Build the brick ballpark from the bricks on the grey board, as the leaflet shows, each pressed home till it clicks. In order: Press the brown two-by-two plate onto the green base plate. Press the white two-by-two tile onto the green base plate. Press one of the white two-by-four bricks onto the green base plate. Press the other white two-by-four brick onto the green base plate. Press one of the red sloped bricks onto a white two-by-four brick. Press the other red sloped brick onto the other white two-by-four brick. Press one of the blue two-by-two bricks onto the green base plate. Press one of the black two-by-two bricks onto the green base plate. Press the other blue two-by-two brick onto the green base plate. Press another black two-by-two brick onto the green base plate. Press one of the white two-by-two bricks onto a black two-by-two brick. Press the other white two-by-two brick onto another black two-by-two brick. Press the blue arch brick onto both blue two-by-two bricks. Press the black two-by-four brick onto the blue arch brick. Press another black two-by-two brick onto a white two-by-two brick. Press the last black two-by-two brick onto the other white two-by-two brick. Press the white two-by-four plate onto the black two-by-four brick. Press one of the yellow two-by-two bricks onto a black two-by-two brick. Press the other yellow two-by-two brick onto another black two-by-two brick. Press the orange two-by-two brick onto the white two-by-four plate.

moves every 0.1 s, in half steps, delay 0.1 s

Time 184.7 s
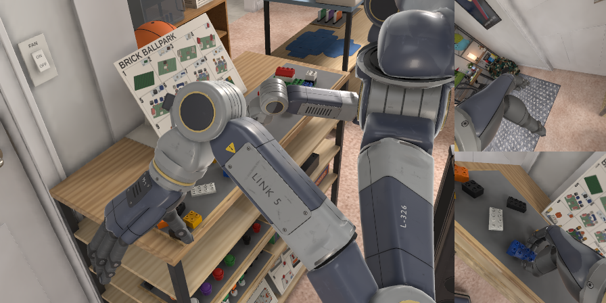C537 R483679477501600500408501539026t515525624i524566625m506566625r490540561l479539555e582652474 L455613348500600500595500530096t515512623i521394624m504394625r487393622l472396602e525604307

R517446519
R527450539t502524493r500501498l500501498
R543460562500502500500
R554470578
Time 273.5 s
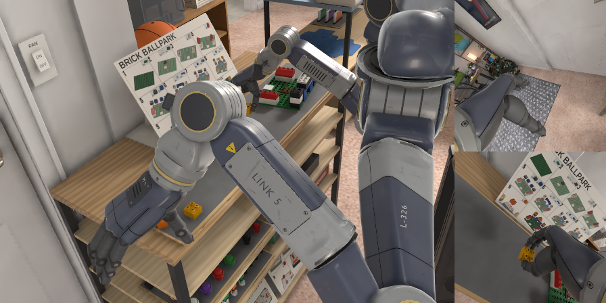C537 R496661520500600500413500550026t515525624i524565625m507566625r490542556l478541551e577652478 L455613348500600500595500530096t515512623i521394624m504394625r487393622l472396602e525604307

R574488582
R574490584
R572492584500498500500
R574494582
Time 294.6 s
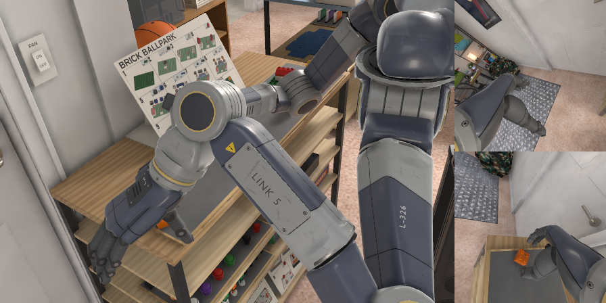C537 R440672429499600500407499462057t515511624i524582626m506583625r490540566l479539559e528634483 L455613349500600500595500530096t515512623i521394624m504394625r487393622l472396602e525604307

hold
R502500502t500504500i500496500m500496500
R499510504t500505500m500495500
R497522507t500505500i500495500m500495500
R499528506t500504500i500494500m500495500
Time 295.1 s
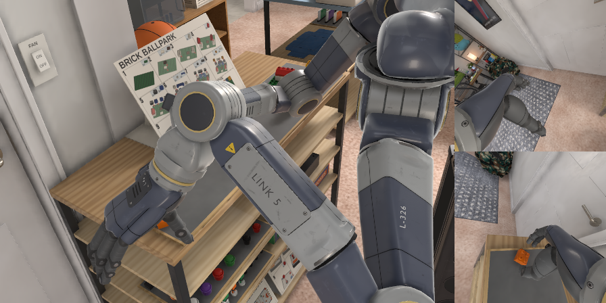C537 R440673429500600500407500462052t515513624i524579626m506580625r490540566l479539559e528634483 L455613348500600500595500530096t515512623i521394624m504394625r487393622l472396602e525604307

R503530503t500504500i500494500m500495500
R504524501t500504500i500494500m500495500
R502514502500502500500t500504500i500493500m500495500
R502506502t500504500i500493500m500495500
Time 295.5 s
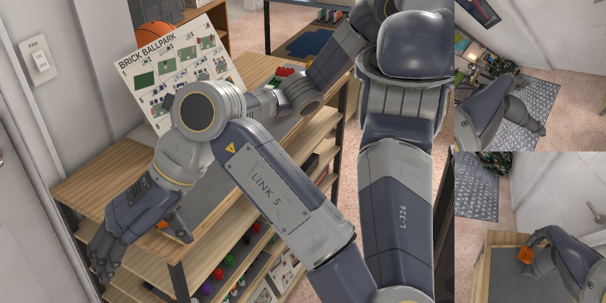C537 R439680430500600500407500462040t515518624i524572626m506574625r490540566l479539559e529635482 L455613348500600500595500530096t515512623i521394624m504394625r487393622l472396602e525604307

R502500502500500500500t499504500i500493500m500495500
Rt499504500i500493499m500495500
Rt500501500i500498499m500495500
Rm500495500
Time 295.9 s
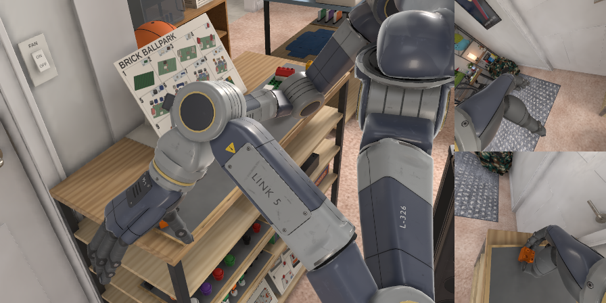C537 R439680430500600500407500463030t515522625i524565626m506567625r490540566l479539559e529635482 L455613348500600500595500530096t515512623i521394624m504394625r487393622l472396602e525604307

Rt501510498i499494499m500497499r500500499
Rt501520495i498490498m500494497r500500497l500500498
Rt502528492i498487496m499491495
Rt502526493r500500497l501500497
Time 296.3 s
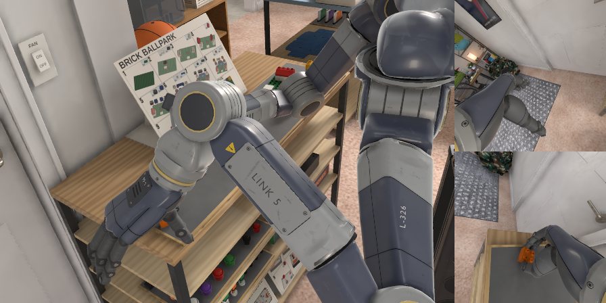C537 R439680430500600500407500463028t515522624i524564626m506566625r490540565l479539559e529635482 L455613348500600500595500530096t515512623i521394624m504394625r487393622l472396602e525604307

Ri498486496m499489496r500500497
R503494503l501501498
R508474508500504500500r500500497l500500498
R514452517500510500500
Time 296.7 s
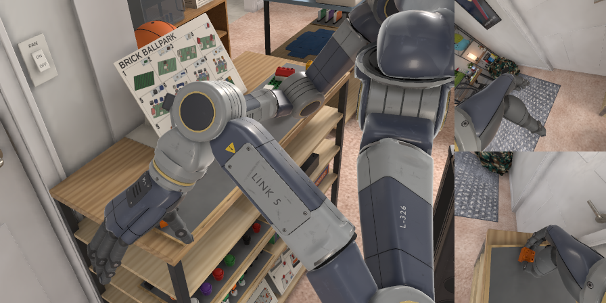C537 R439680430500600500407500463026t514523624i524563626m506565625r490540561l479539556e529635482 L455613348500600500595500530096t515512623i521394624m504394625r487393622l472396602e525604307

R531444538500514500500t503526492i498486495r500501497l500500498
R548446561500516500500
R557454573500518500500
R561462579500518498500r500501498l500501498
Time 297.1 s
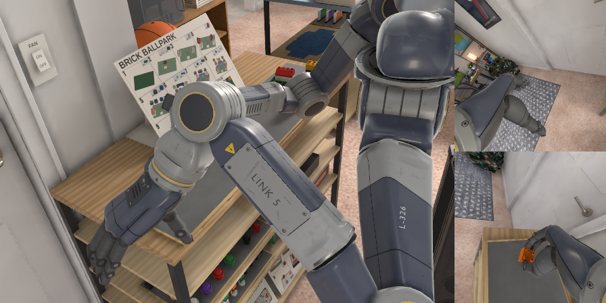C537 R445669438500600500404500472026t514523624i524563626m506565625r490541558l479540553e535638486 L455613348500600500595500530096t515512623i521394624m504394625r487393622l472396602e525604307

R563470580500518498500
R563474580500518498500
R563478582502518498500r499502499l500501499
R564482584502516500500
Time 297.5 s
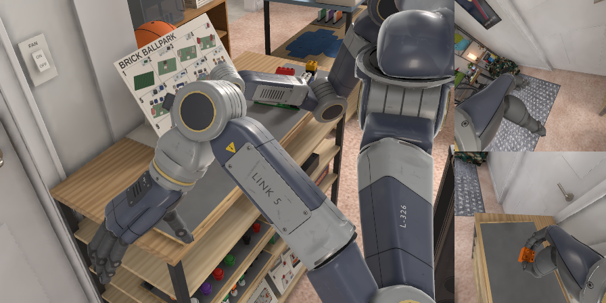C537 R458662455500600499401499486026t514523624i525563626m506565625r490541556l478541551e548645489 L455613349500600500595500530096t515512623i521394624m504394625r487393622l472396602e525604307

R566484584500516500500
R565486582500518498500
R565486582502518498500
R564488584502516498500
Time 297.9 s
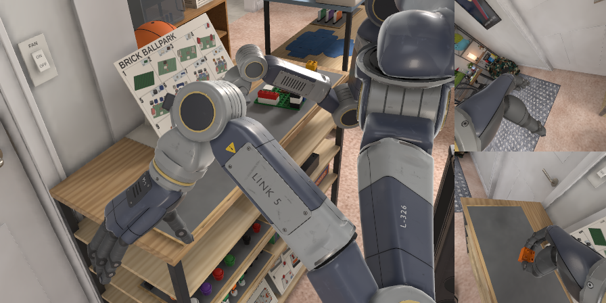C537 R472658472499600499400499499026t514523624i525563626m506565625r490543556l478541551e562650487 L455613348500600500595500530096t515512623i521394624m504394625r487393622l472396602e525604307

R564490584500516498500
R566490584500518500500
R566492584502518500500
R564492584502516498500
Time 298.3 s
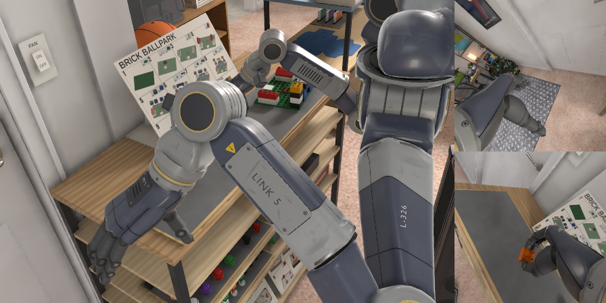C537 R486656490499600499401499512026t514523624i525563626m506565625r490543556l478541551e572652481 L455613348500600500595500530096t515512623i521394624m504394625r487393622l472396602e525604307

R564492584500516498500
R564494584500518500500
R566496584500518500500
R565496582502518498500
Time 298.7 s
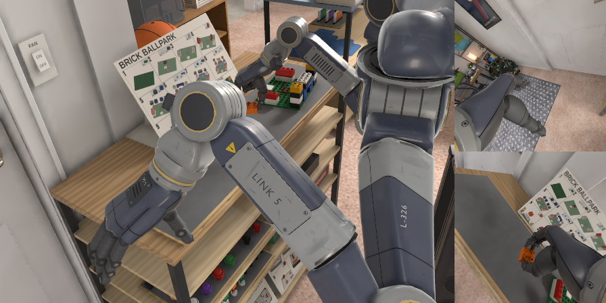C537 R499654509499600500403500525026t514523624i525563626m506565625r490543556l478541551e577652477 L455613348500600500595500530096t515512623i521394624m504394625r487393622l472396602e525604307

R563496582502518498500
R564496584500516500500
R564498584500516500500
R565500582500518500500
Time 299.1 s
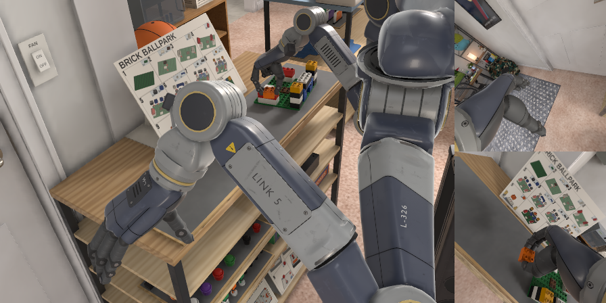C537 R513653527500600500407500537026t514523624i525563626m506565625r490543556l478541551e576652476 L455613348500600500595500530096t515512623i521394624m504394625r487393622l472396602e525604307

R565500582500518500500
R565500582500516498500e498496535
R564502584502514498500e499494543
R563504582502510500500
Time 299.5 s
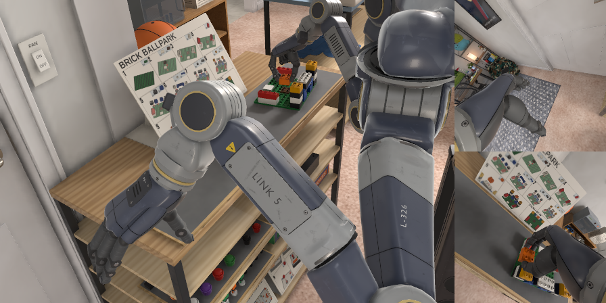C537 R527653545500600499413500549026t514523624i525563626m506565625r490543556l478541551e575652482 L455613349500600500595500530096t515512623i521394624m504394625r487393622l472396602e525604307

R560506577
R554508568t504526493i497486495
R542514552
R531520536
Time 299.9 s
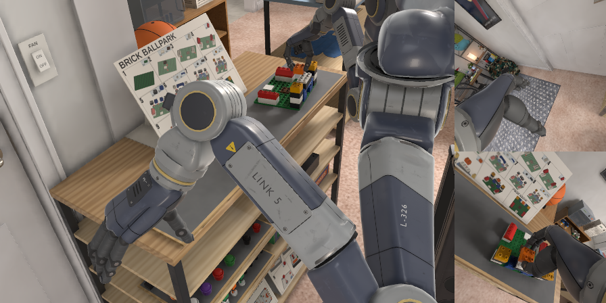C537 R540655561500600500415500553026t514523624i524563626m506565625r490543556l478541551e574650492 L455613349500600500595500530096t515512623i521394624m504394625r487393622l472396602e525604307

R517524519
R505522505
R502512498
R502504498
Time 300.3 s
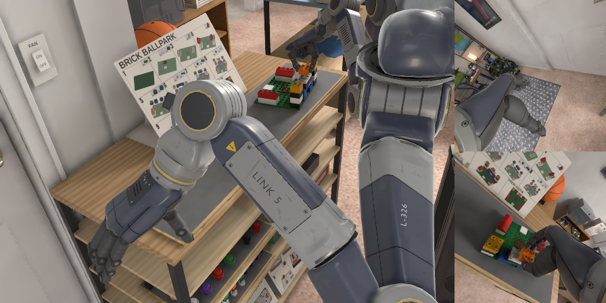C537 R544660567500600500415500553026t515523625i524563626m506565625r490543556l478541551e575650493 L455613349499600500595500530096t515512623i521394624m504394625r487393622l472396602e525604307

hold
hold
R500504500497498503500
R500508500495496503500
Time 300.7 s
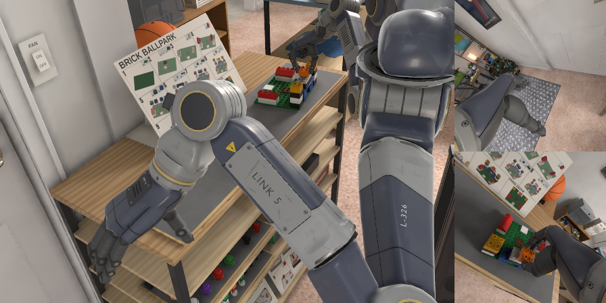C537 R544660566500600500415500553026t515523625i524563626m506565625r490543556l478541551e575650492 L455613349500600500595500530096t515512623i521394624m504394625r487393622l472396602e525604307

R502508502
R502506502
R502506500
R502506500
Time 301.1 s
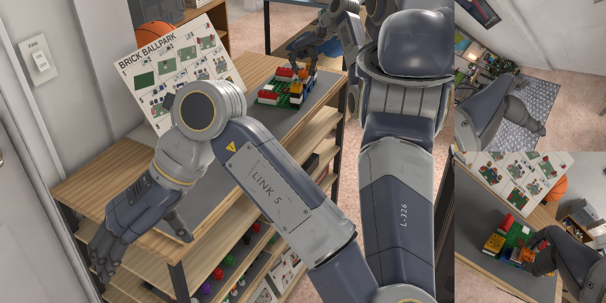C537 R543662567499600498414500551026t515523625i524563626m506565625r490543556l478541551e575650493 L455613349499600500595500530096t515512623i521394624m504394625r487393622l472396602e525604307

R502506500
hold
Rt502526492m500490496
hold
R502506500
R502510500
R502514500
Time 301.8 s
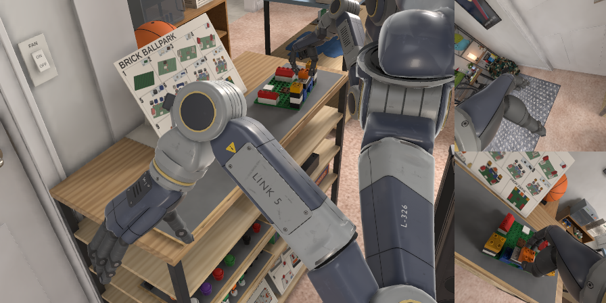C537 R543662566499600498414500551026t514523625i524563626m506565625r490543556l478541551e575650492 L455613349500600500595500530096t515512623i521394624m504394625r487393622l472396602e525604307

R502520500
R502526502
R502522500
hold
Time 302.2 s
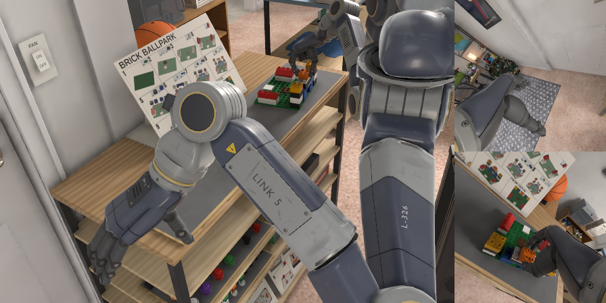C537 R543663566498600499414499551026t514523624i523562625m506564624r490543556l478541551e575650491 L455613348499600500595500530096t515512623i521394624m504394625r487393622l472396602e525604307

hold
R502510500t502520495i499490497m500493497
R502502500t501507499i500497499m500498499
R502500500t500499500i500501500m500501500
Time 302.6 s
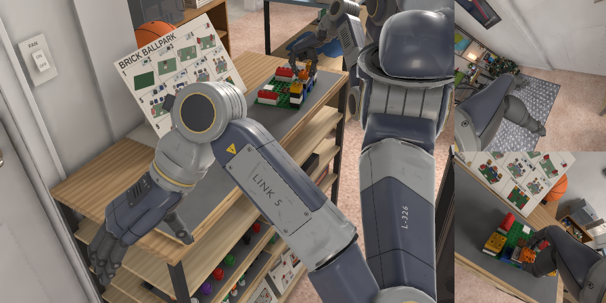C537 R543663566499600498414500551027t514522624i524563625m506565624r490543556l478541551e575650491 L455614348500600500595500530096t515512623i521394624m504394625r487393622l472396602e525604307

Rt500498500i500502500m500502500
Rt500497500i499503500m500503500
R504498499t500496500i500504500m500504500
Rt501490500i500515500m500512501r500498504l500499504
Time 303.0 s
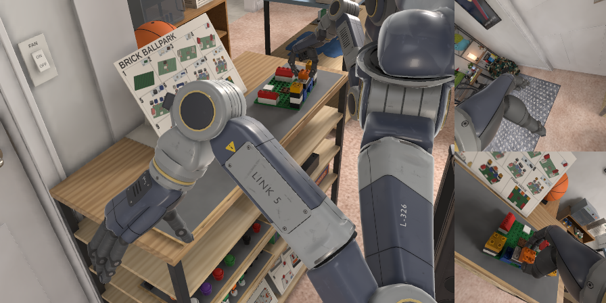C537 R543663566499600498414500551033t514519624i523566625m506568624r490543556l478541551e575650492 L455613349500600500595500530096t515512623i521394624m504394625r487393622l472396602e525604307

R502492502t501484500i500522500m500519501r500499504l500499503
R500480500t501488500i500519500m500517501r500498507l501498505
R502468500m500511500r500500504l501500503
R502450500r500500503l500500503
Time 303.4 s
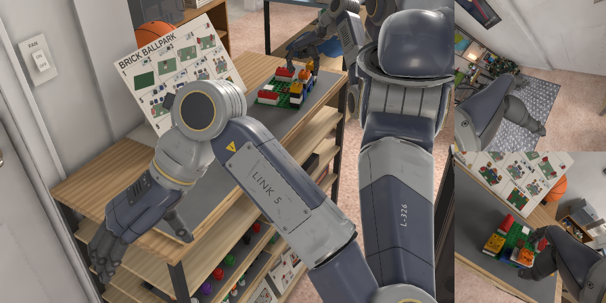C537 R543660566499600498414500551068t515505625i524588626m506587626r490541562l478540555e575650493 L455613349499600500595500530096t515512623i521394624m504394625r487393622l472396602e525604307

R502434500501500504500r500500502l500500503
R504428499507500515500r500500502l500500502
R506428499514500526500
R507436496517500531500r500500501l501500501
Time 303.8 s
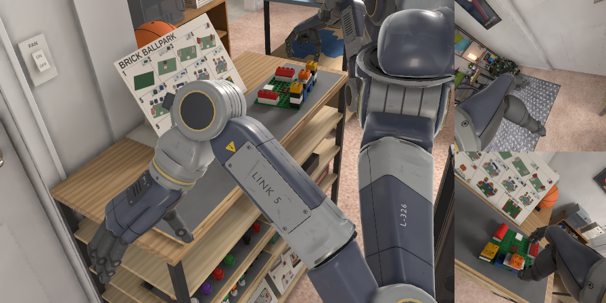C537 R543646567491600502414491551071t515504625i524589626m506589625r490541564l478540558e574648498 L455613349500600500595500530096t515512623i521394624m504394625r487393622l472396602e525604307

R507446496517500531500r500499501
R507458496517502531500
R505468497517502531500l500499501
R506478499516500527500
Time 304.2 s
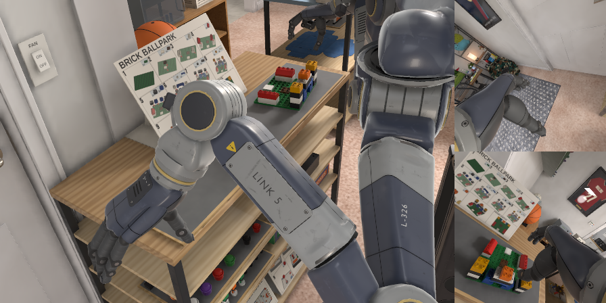C537 R543635566469594516420465549071t515504625i524589626m506590625r490540566l479540559e575649496 L455613349499600500595500530096t515512623i521394624m504394625r487393622l472396602e525604307

R506486499513500520500
R504494499507500511500
hold
hold
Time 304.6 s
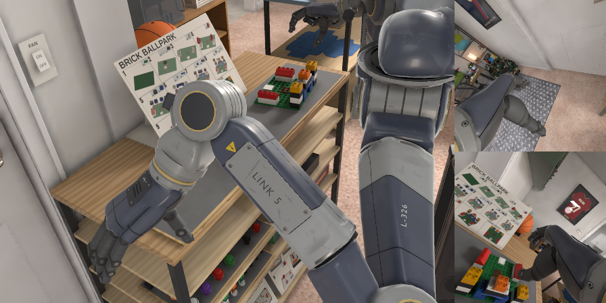C537 R543632566458588523425452545071t515504625i524589626m506590625r490540566l478539560e575650491 L455613349500600500595500530096t515512623i521394624m504394625r487393622l472396602e525604307

hold
hold
hold
hold
